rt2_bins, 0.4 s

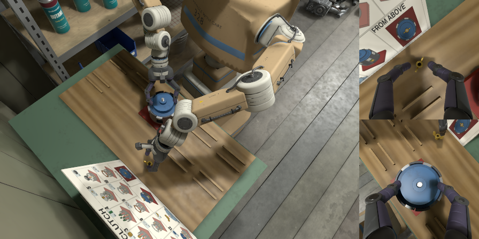R 426 93 123, 29 42 -86, 83 -56 0, 75, tips 0 -46 146, 0 46 147. L 607 230 71, 35 -20 -91, -51 -86 -1, 36, tips 0 27 146, 0 -26 146. Base. Camera 711 500 970, -30 -32 -90, -76 65 2

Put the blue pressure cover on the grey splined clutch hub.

0 128 128 127 128 128 128 128 128 107 131 128 155 134 128 128 111 128 128 128 204 128 124 127 128 135 126 128 128 128
